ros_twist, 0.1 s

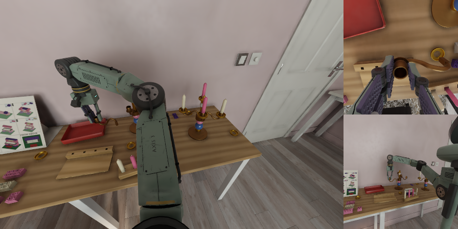R 776 256 200, 0 0 -100, -14 -99 0, 24. Base. Camera 241 -19 561, 78 -18 -59, -22 -98 0

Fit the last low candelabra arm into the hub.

twist: {linear: {x: 0.000, y: 0.000, z: 0.000}, angular: {x: 0.00, y: 0.00, z: 0.00}}
gripper: {position: 0.015}
cmd_vel: {linear: {x: 0.025, y: -0.001}, angular: {z: 0.00}}
